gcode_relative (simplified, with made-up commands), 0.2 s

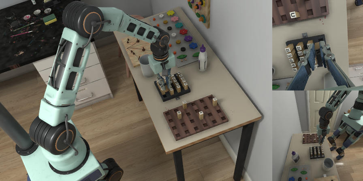R 526 122 104, 0 -1 -100, -98 19 0, 13. Base. Camera 95 -621 1126, 23 60 -76, 83 -54 -17

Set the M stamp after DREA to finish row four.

G91 G1 X-5.9 Y4.9 Z-17.5 A-0.1 B0.3 C-3.3 S7.3
